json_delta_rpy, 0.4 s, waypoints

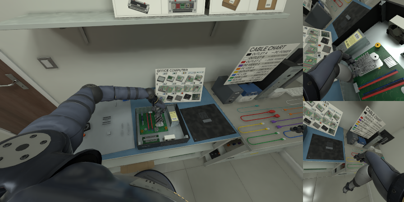R 410 -409 374, 0 0 -100, 100 0 0, 96, tips 15 -12 123, 21 106 124, 4 106 125, -13 107 122, -28 104 102. L 550 142 65, -10 16 -98, -51 84 19, 11, tips 16 -34 124, 23 -60 124, 6 -60 124, -10 -42 56, -22 -42 51. Base. Camera 122 28 726, 60 24 -76, 37 -93 0

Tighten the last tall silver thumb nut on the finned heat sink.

{"right": {"position": {"x": 0.8, "y": 0.0, "z": -0.4}}, "left": {"position": {"x": 2.0, "y": -0.4, "z": 0.3}, "rotation": {"roll": 0.5, "pitch": 0.4, "yaw": 8.8}, "grip": 0.16, "thumb": {"thumb_x": -0.1, "thumb_y": 2.8, "thumb_z": 0.2}, "index": {"index_x": 0.2, "index_y": -2.6, "index_z": 0.0}, "middle": {"middle_x": 0.0, "middle_y": -2.6, "middle_z": 0.2}, "ring": {"ring_x": -0.2, "ring_y": 0.1, "ring_z": -0.1}, "little": {"little_x": 0.4, "little_y": 0.0, "little_z": -0.1}}}
